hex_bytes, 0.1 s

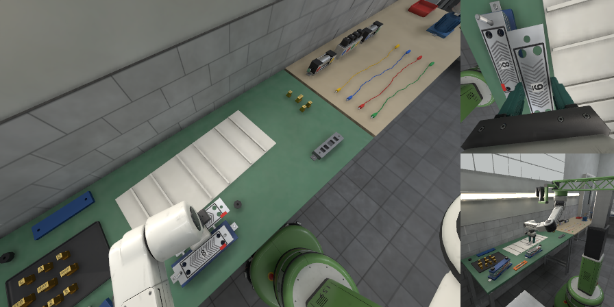R -95 526 -7, -1 100 0, -63 -1 77, 53. Base. Head -37 66. Camera 1491, 0 91 41, 100 0 0

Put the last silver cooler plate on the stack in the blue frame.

87972C7FC804801813878800800800800800
